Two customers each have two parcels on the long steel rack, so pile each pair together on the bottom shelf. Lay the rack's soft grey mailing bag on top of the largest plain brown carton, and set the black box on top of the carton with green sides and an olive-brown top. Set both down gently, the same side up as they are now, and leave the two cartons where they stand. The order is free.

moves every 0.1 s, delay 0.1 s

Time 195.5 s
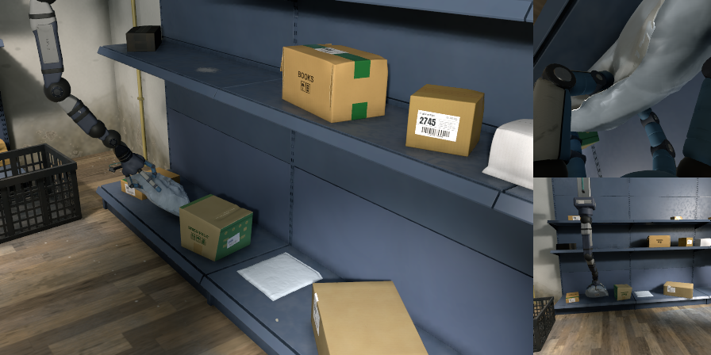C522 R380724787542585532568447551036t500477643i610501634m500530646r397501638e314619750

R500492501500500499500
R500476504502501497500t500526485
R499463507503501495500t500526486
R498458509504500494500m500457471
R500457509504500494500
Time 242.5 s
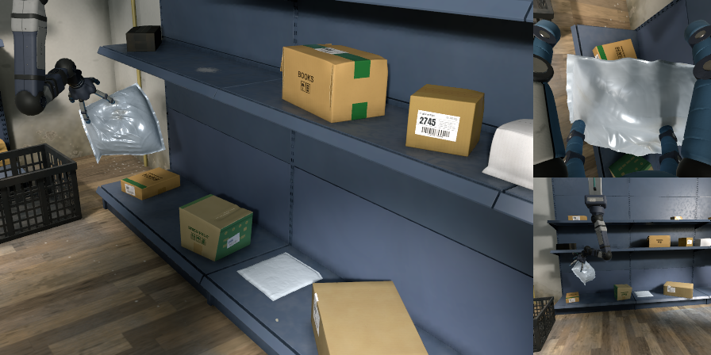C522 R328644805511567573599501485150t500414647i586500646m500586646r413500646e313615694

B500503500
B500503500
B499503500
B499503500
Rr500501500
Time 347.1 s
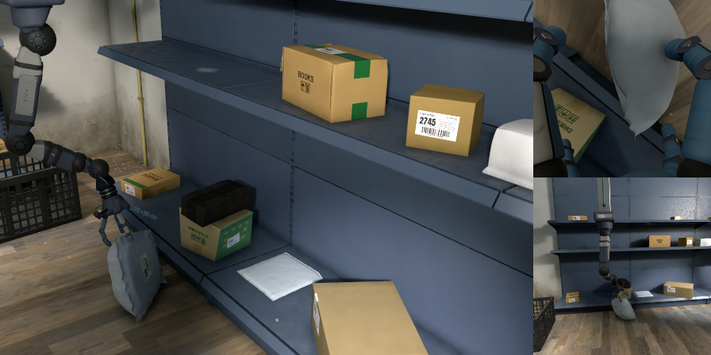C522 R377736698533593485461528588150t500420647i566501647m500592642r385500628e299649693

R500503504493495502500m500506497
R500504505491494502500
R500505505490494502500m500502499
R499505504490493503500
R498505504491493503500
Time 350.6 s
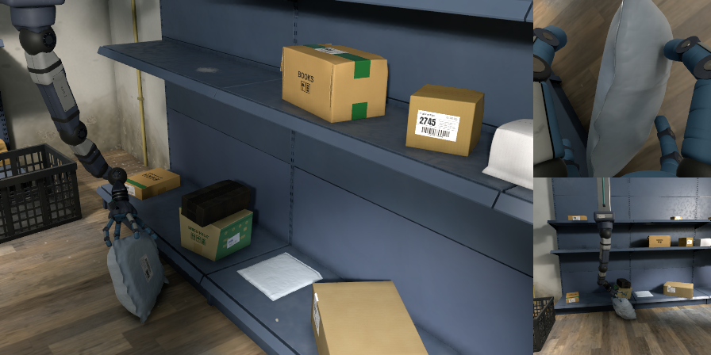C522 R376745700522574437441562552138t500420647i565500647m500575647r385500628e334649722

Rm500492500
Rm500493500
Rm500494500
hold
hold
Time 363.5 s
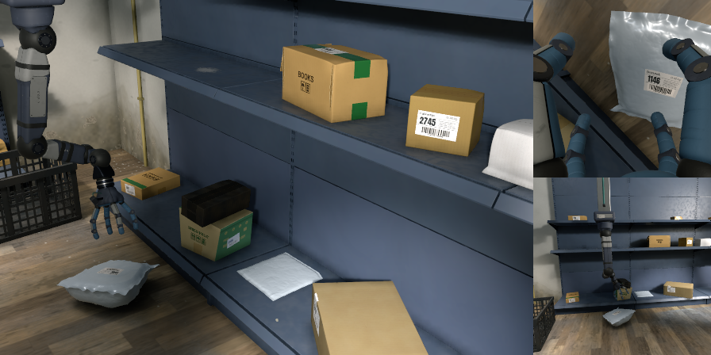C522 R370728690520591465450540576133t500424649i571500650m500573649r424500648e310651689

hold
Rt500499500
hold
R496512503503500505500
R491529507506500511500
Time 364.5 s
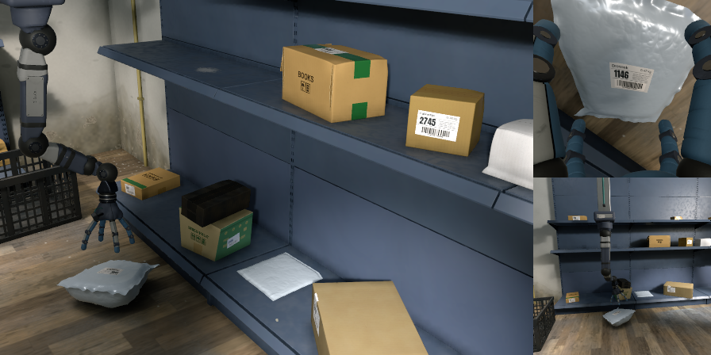C522 R360745696496597478444516582150t500414647i586500646m500586646r414500647e309651696

R467516518511503514500
R467512519511503514500
R467509521512504513500
R467505523512504513500
R467502523512504513500
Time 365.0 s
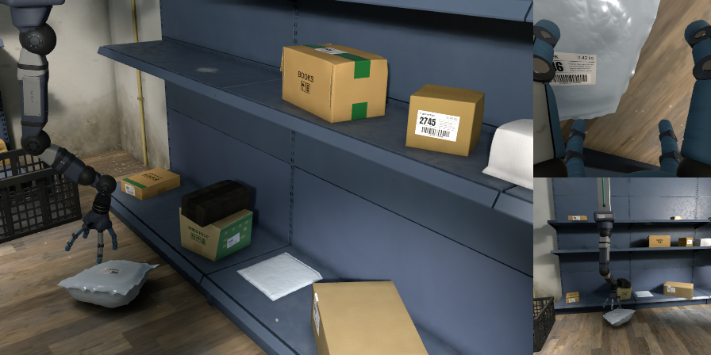C522 R341754707469595498449486585150t500414647i586500646m500586646r414500647e309651700

R477500517509503509500
R491500507505501504500
R498500501502500501500
hold
hold
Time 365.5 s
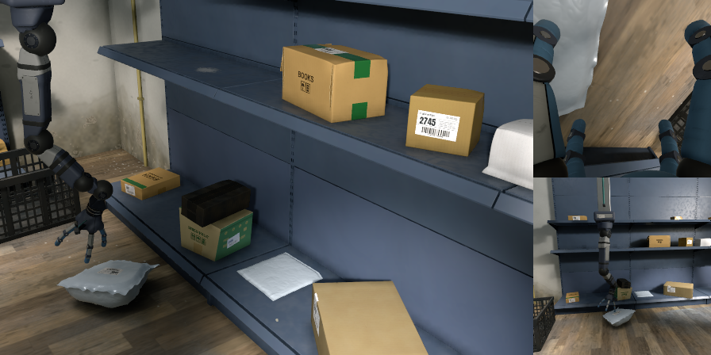C522 R331754714457590510455469584150t500414647i586500646m500586646r414500647e310652703

B501496500
B505487500
B510474500
B514463500
B516453501
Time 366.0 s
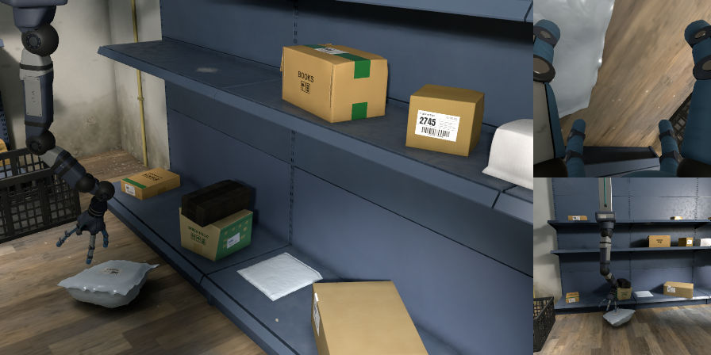C522 R334754711457590511455469584150t500414647i586500646m500586646r414500647e315652699

B519447501
B521443501
B521441500
B521442500
B520446501
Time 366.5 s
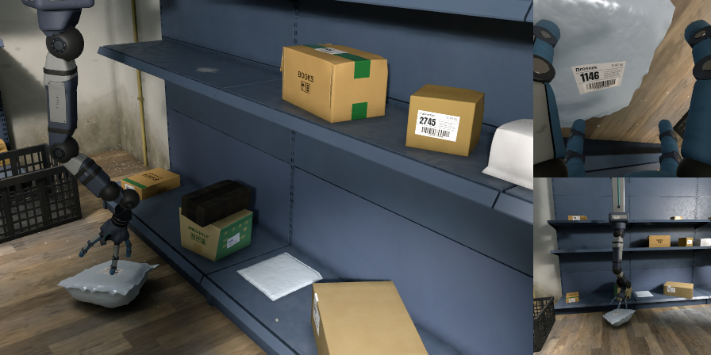C522 R361754693458590511455469584150t500414647i586500646m500586646r414500647e341652681

B517453501
B514462500
B510472500
B506483500
hold
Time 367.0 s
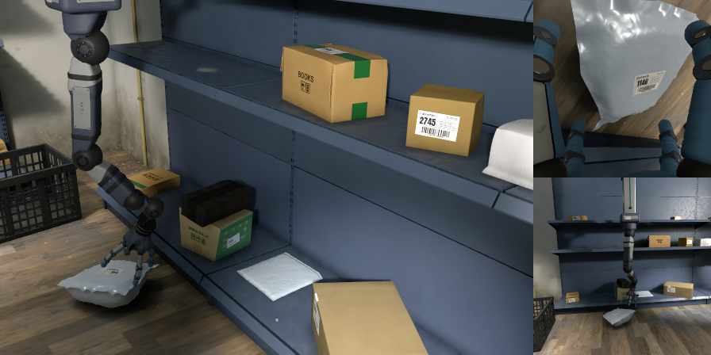C522 R383754677457590510455469584150t500414647i586500646m500586646r414500647e362652667

hold
hold
hold
hold
hold
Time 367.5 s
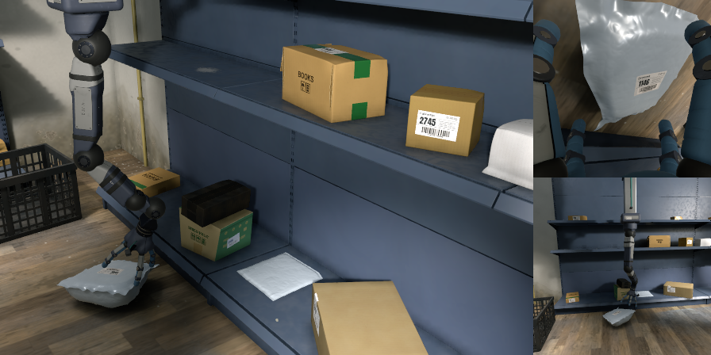C522 R383754677457590511455469584150t500414647i586500646m500586646r414500647e363652666

hold
hold
hold
R499511500
R498522501
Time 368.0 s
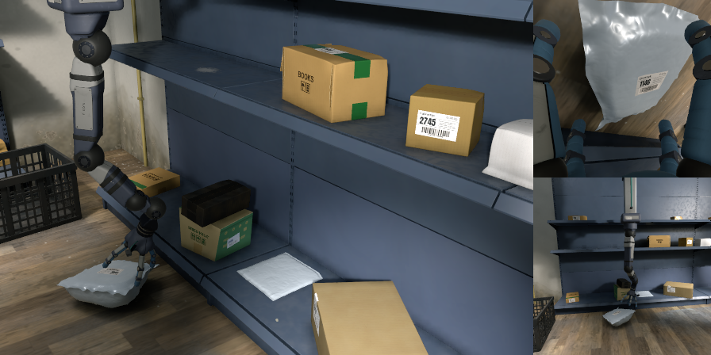C522 R383754677457590510455469584150t500414647i586500646m500586646r414500647e363652666

R499525501
R499524501
R497524501
R496522501
R495517501
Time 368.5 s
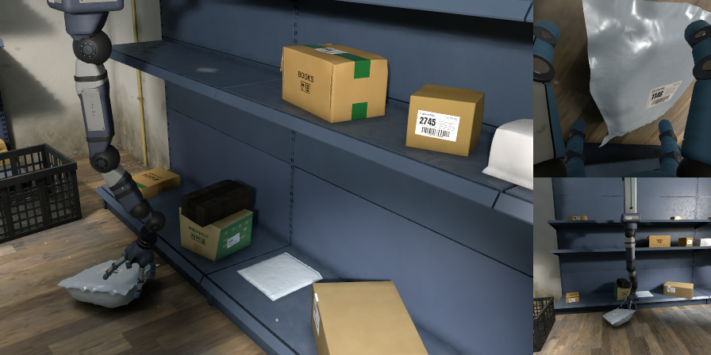C522 R382767677457590511455469584150t500414647i586500646m500586646r414500647e377652665

R493511502
R491505502
R490502502e506499502
R488502501e498500501
R491501502e493501500
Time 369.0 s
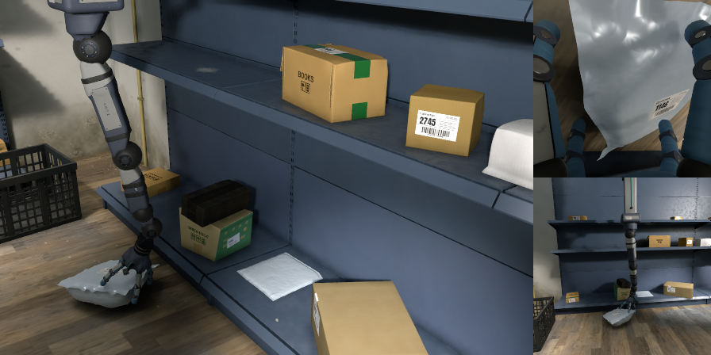C522 R378772678457590510455469584150t500414647i586500646m500586646r414500647e392651667

R492501502e489502500
R491501502500501500500
hold
hold
Rr500501500
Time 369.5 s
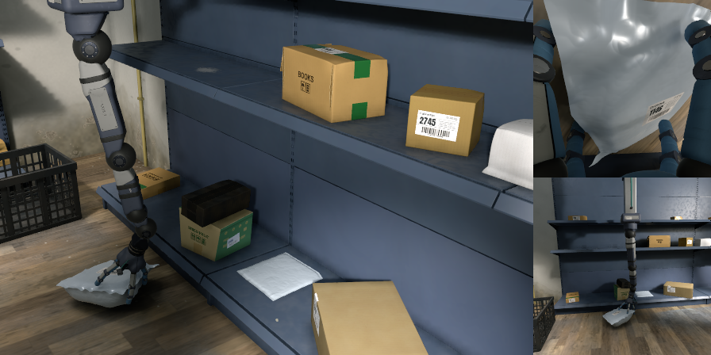C522 R374773679458590511456469584150t500414647i586500646m500586646r414499646e387652667

hold
Rt500500499
hold
R498500501
hold
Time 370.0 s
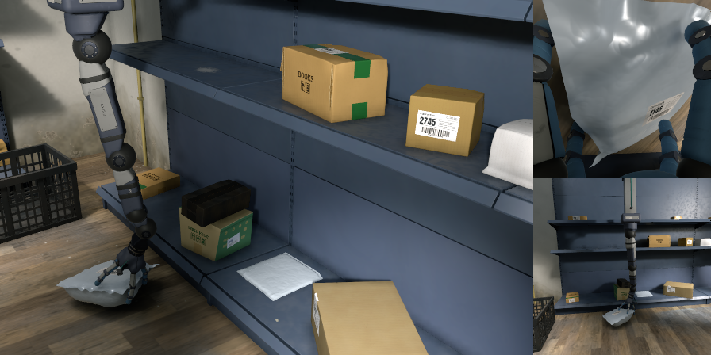C522 R374773679458590511456469584150t500414646i586500646m500586646r414500646e387652666

hold
Rt500500501r501501501
R499499501
Rr502501501
R496500502t500501500
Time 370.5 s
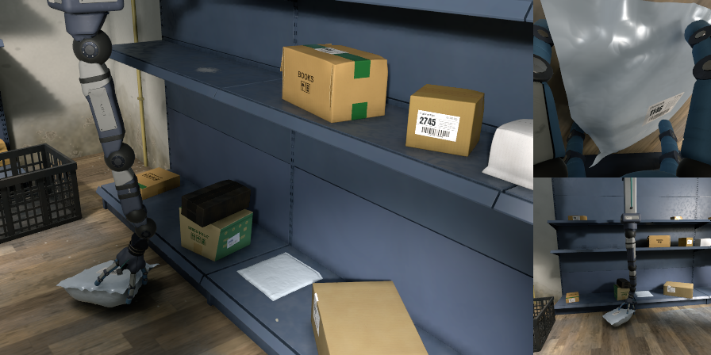C522 R374773679458590511456469584150t500413646i586500646m500586646r413500647e385652666

R496498503499499498500
R494493505497499496500
R486489505496500496500r502501500
R487489505496500495500
R491489506496500494500
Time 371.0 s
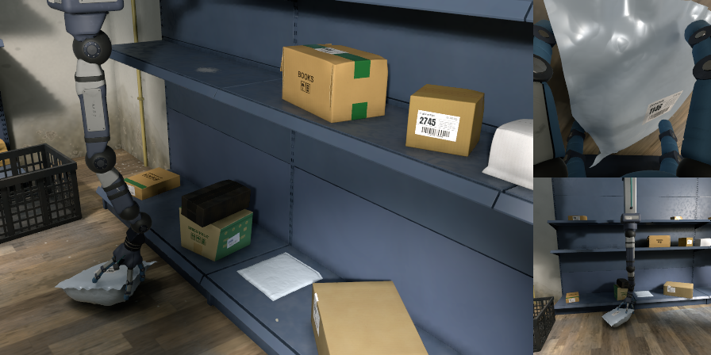C522 R371770681462592507454474585150t500414646i586500646m500586646r414500647e370652664

R491489507497500494500
R489490507497500495500
R488491507496501495500
R489490508496501495500r500501500
R488490508497500495500
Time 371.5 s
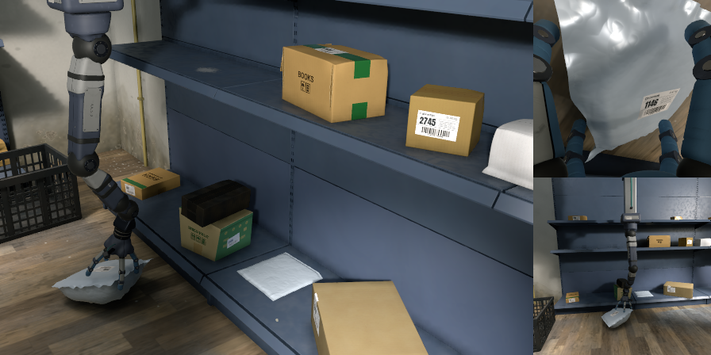C522 R366765684472596499452487587150t500414646i586500646m500586646r415500646e363651651

R487490509497500495500
R487491509496500495500r500500501
R487491509496500495500
R489493508497500496500t500501501r500500501
hold
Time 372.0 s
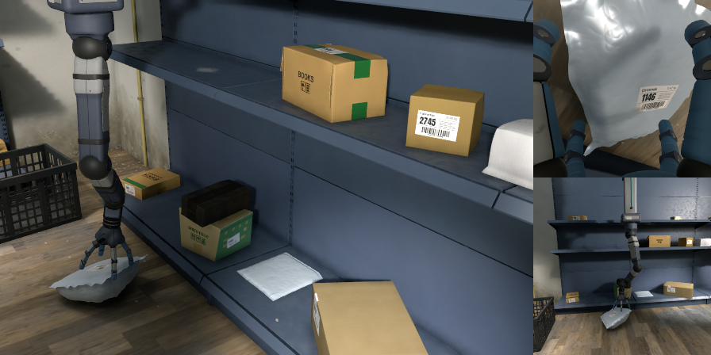C522 R360759688483598492451499587150t500414646i586500646m500586646r414500647e374650646

hold
Rr500500499
hold
Rt500499499
hold
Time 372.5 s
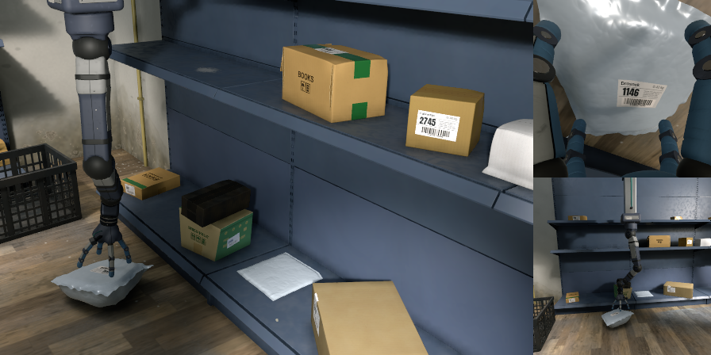C522 R358759689484598491451500587150t500415647i586500646m500586646r415500647e376651647

hold
hold
Rt500503500i511500495m500511495r504500500
Rt500507501i518500490m500519490r509500502
Rt500507502i518500490m500518490r509500502
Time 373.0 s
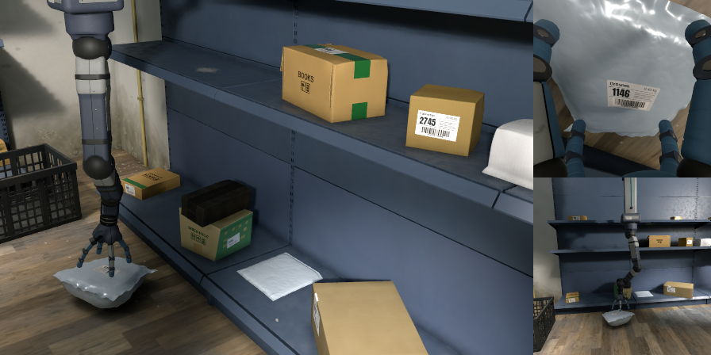C522 R358759689484598491451500587150t500414646i588500646m500588646r415500646e375651647

Rt500508502i516500490m500515490r510500502
Rt500507501i513500490m500512490r508500501
Rm500509492r507500500
Rt500504500r506500500
Rt500503500r506500500
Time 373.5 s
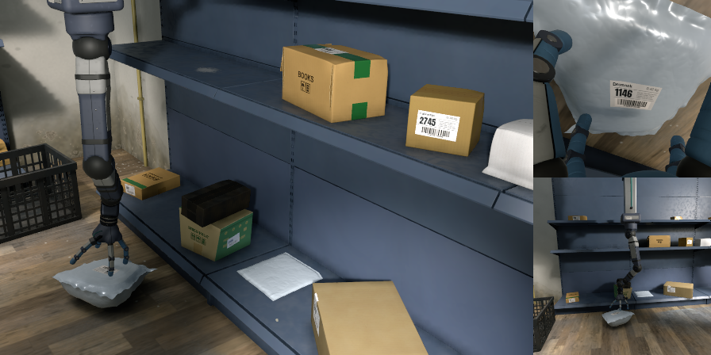C522 R358759689484598491451500587150t500426648i612500631m500612631r429500649e375651647

Rt500503500r506500499
Rr506500499
Rt500502500r505500499
Rt500502500r505500499
Rt500502499r503500499
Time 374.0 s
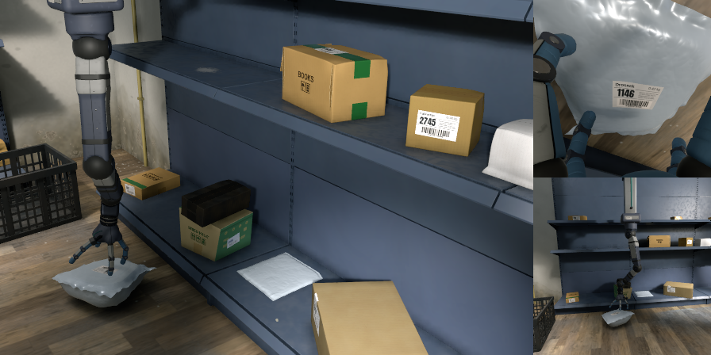C522 R358759689484598491451500587150t500430648i614500629m500613630r438500648e375651647

Rt500502499
Rt500503499
Rt500505500
R501500500t500505500
Rt500505499
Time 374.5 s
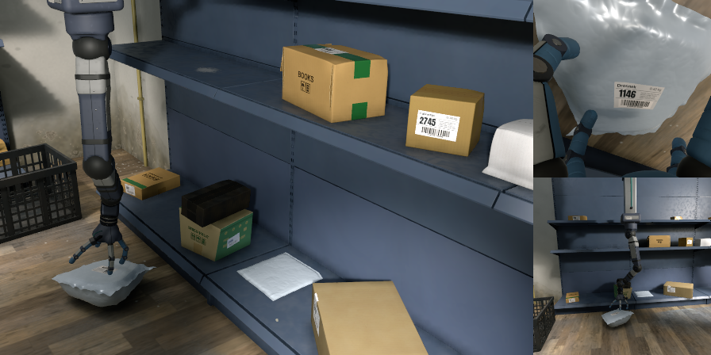C522 R358759689484598491451500587150t500435647i614500629m500613630r441500647e375651647

Rt500505499
Rt500505499
Rt500506499
R506499497501502502500t500506498
R514498494503503504500t500505498
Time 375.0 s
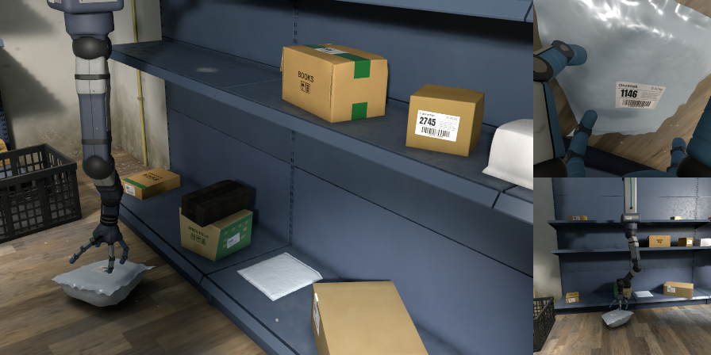C522 R359759689484598491451500587150t500443646i614500629m500613630r441500647e375651647

R518499491503504505500t500503498
R518499491503504505500t500503498
R519498493503504505500t500503498
R519498493503504505500
R519501492503504505500t500501500
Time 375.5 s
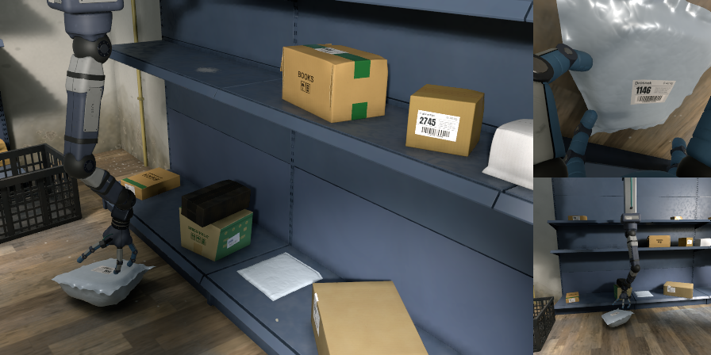C522 R367758685474597498458491590146t500450643i614500629m500613630r441500647e360649647

R521504491503504505500t500499501
R519509492502503504500
R512517494t500498501
R506521497t500497502
R502519498t500497502
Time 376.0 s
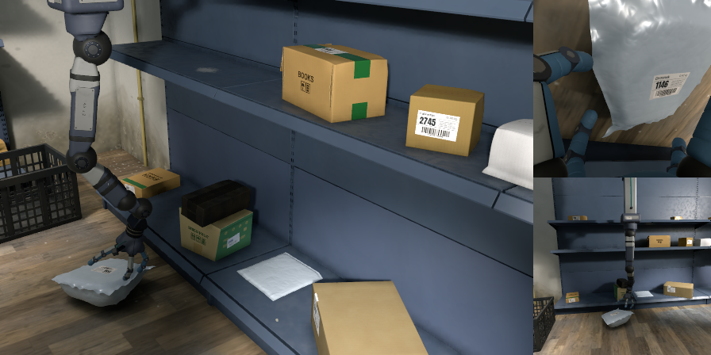C522 R376762681466594504464483592147t500450643i614500629m500613630r441500647e360651660

R501517500t500497501
R499516501
R498515501t500499500
R497514501
R496511502
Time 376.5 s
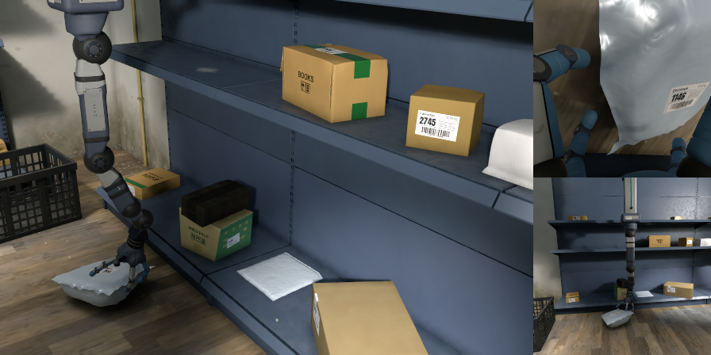C522 R376772681466594504464483592150t500446645i614500629m500613630r441500647e372652664

R495508504
R492506504t500501500
R491503505501500500500
R491502505
R489501504
